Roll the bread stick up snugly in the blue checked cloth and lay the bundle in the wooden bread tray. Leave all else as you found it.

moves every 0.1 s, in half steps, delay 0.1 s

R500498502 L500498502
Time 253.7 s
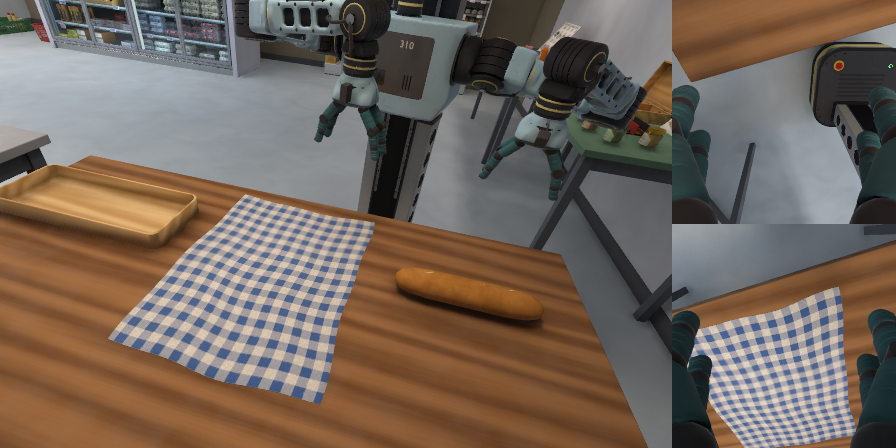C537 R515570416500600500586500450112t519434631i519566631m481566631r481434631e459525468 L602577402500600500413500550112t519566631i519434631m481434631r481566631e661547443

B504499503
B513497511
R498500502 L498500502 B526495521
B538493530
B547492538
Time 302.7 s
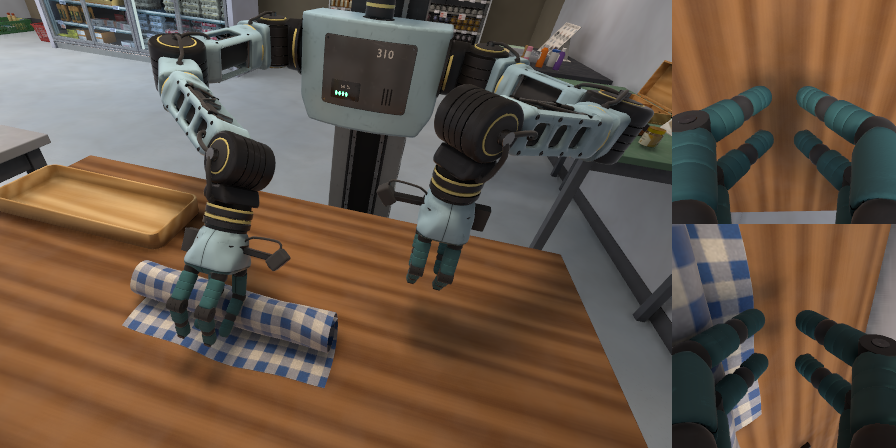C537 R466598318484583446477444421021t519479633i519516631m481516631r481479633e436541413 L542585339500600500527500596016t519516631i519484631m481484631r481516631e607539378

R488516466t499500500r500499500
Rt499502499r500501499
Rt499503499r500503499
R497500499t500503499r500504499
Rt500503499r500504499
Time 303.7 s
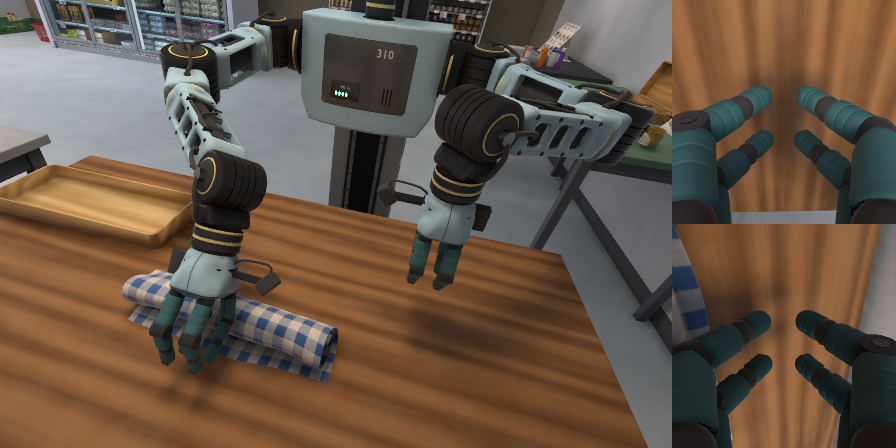C537 R464599312483581444478442422015t518484631i519516631m481516631r481483631e440542411 L542585339500600500527500596016t519516631i519484631m481484631r481516631e607539378

R519434568
R526458597500500500500e439470531
R527484605t500499501
R521516586
R512536553
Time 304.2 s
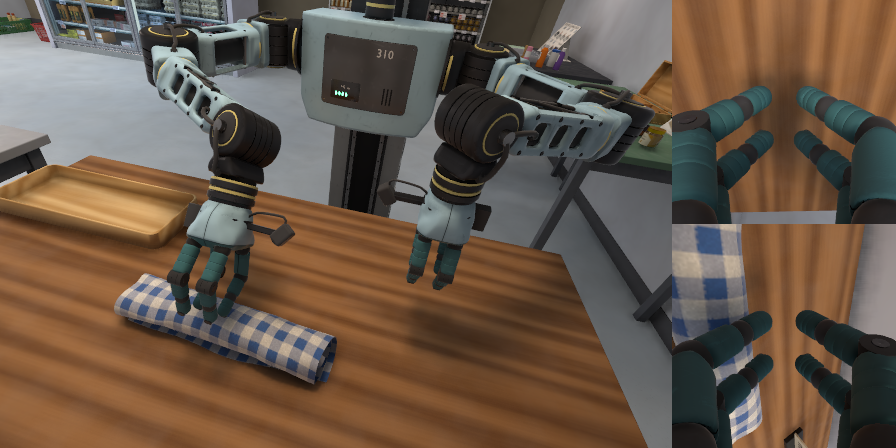C537 R468589326483580443477440423016t518484631i519516631m481516631r481484631e429537417 L542585339500600500527500596016t519516631i519484631m481484631r481516631e607539378

R501536515
R495526485
R488516466
R485514456
R484514453
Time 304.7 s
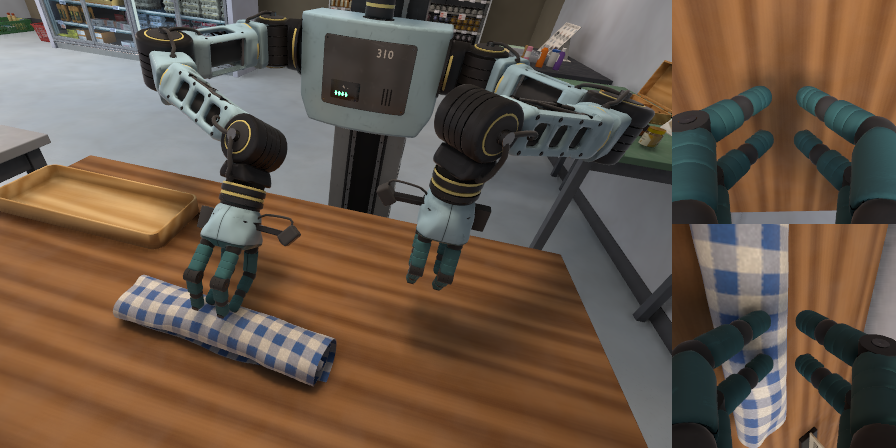C537 R468595327483581444477441423016t518483631i519516631m481516631r481484631e429539417 L542585339500600500527500596016t519516631i519484631m481484631r481516631e607539378

R485512455
R487494462
R490478472r500496501
R492474484t501495501
Rr500496501
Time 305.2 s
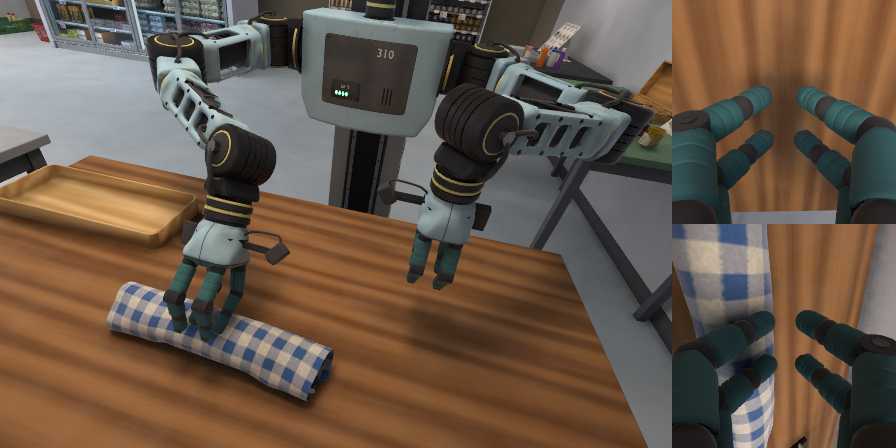C537 R466595319483581444477442422014t518485631i519516631m481516631r481486630e434540414 L542585339500600500527500596016t519516631i519484631m481484631r481516631e607539378

Rt500499500r500499500
Rt500501500
Rr500501500
hold
hold
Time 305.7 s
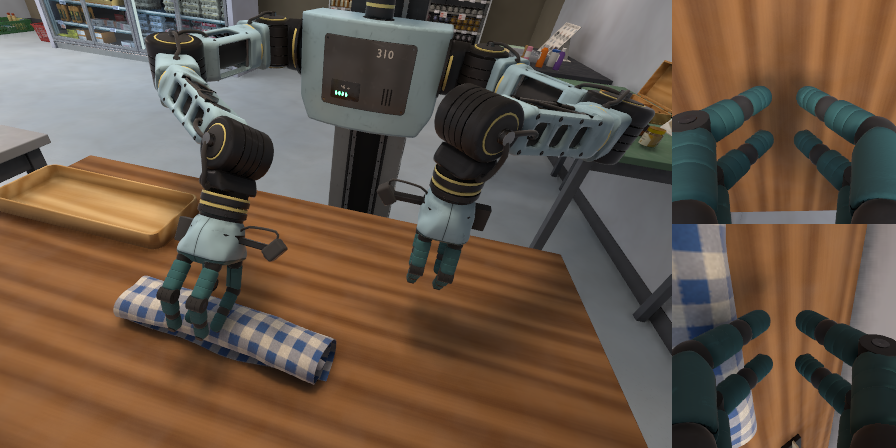C537 R465592318483581444477441423016t519483631i519516631m481516631r481483631e434540414 L542585339500600500527500596016t519516631i519484631m481484631r481516631e607539378

hold
R502478506t500490500i500510500m500509500r500490500e501484497
R503462508502500499500t500479500i500522500m500521500r500478500
R504458511509500497500t500473500i500528500m500528500r500472500
R505468513520500495500i500522500m500522500
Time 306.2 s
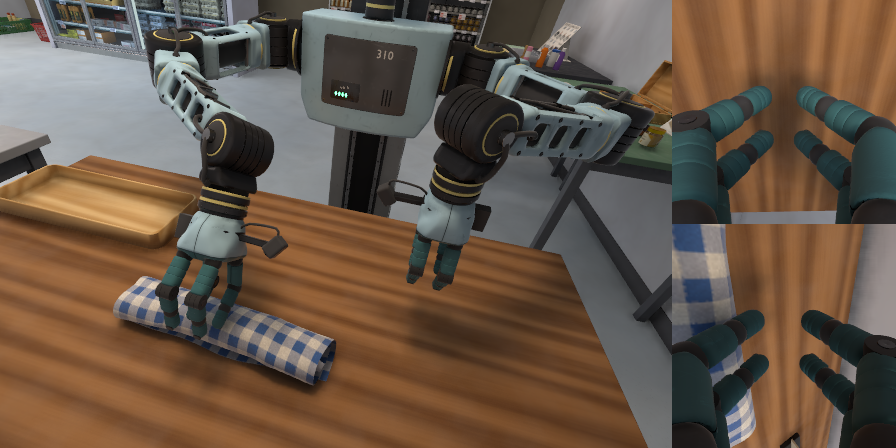C537 R465590318483581444477441423032t519475632i519523631m481523631r481476631e434538414 L542585339500600500527500596016t519516631i519484631m481484631r481516631e607539378

R506480517527500493500
R509488520531500492500
R513492525532500489500
R512496530532500489500
R513498532532500489500
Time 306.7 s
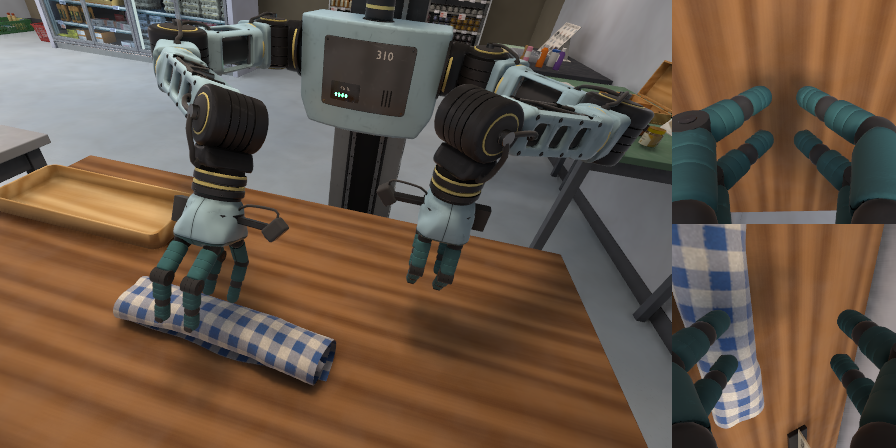C537 R467586321487590458474456414073t519455631i519545631m481545631r481455631e437535412 L542585339500600500527500596016t519516631i519484631m481484631r481516631e607540378

R512502530533500491500
R512506528529500492500
R508512525525500494500
R507520521517500494500
R504528518
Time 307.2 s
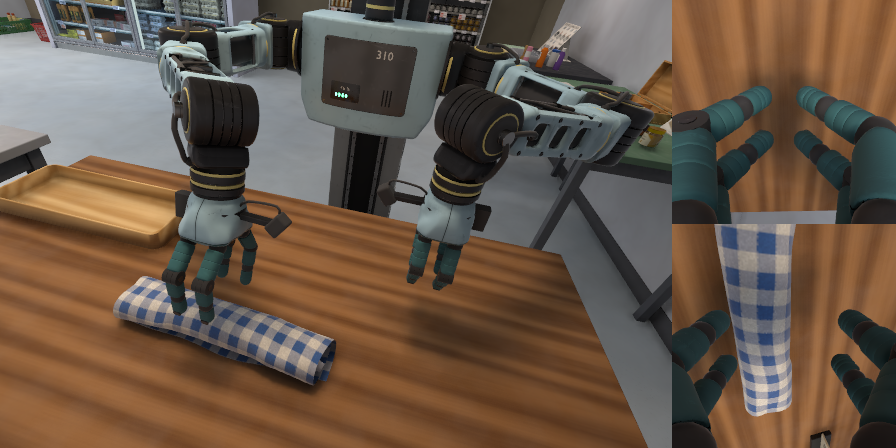C537 R469587327493597478472477407073t519455631i519545631m481545631r481455631e443535410 L542585339500600500527500596016t519516631i519484631m481484631r481516631e607540378

R503524514
hold
R500506506
hold
hold
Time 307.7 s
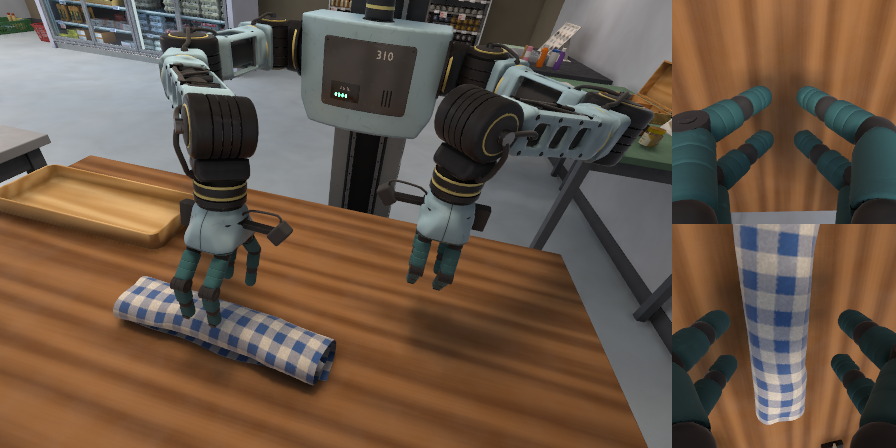C537 R470591329495598482472481406073t519455631i519545631m481545631r481455631e443537410 L542585339500600500527500596016t519516631i519484631m481484631r481516631e607540378

hold
R500516500t500497500i500502500m500502500r500498500
R499532496
R499548496m500502500
R499554496e518520492
R499556498
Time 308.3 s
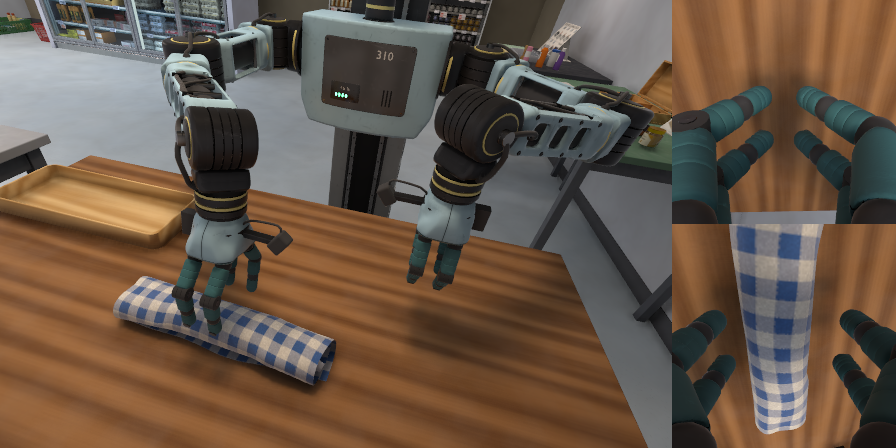C537 R470595328495598482472481406077t519453631i519546631m481546631r481454631e444539410 L542585339500600500527500596016t519516631i519484631m481484631r481516631e607540378

R498552501
R499550503
R499542503
R499528503
R499514504
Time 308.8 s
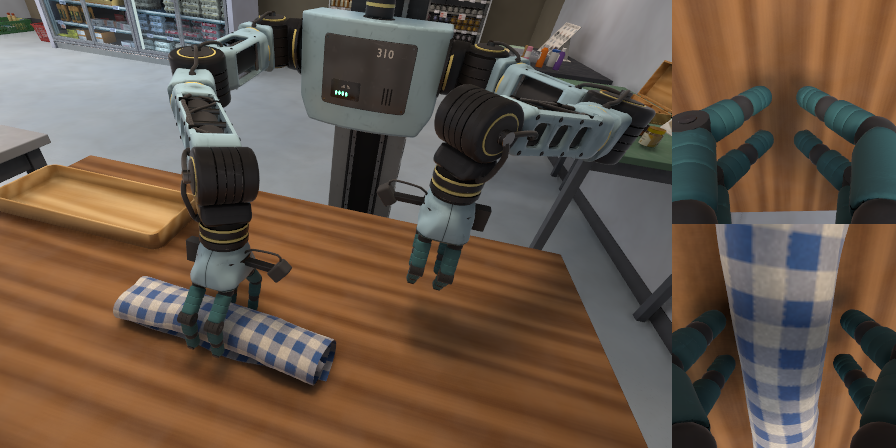C537 R470606328495598482472481406078t519453631i519547631m481547631r481453631e446544409 L542585339500600500527500596016t519516631i519484631m481484631r481516631e607539378

hold
hold
hold
hold
Rt500511500i500488500m500488500r500512500
hold
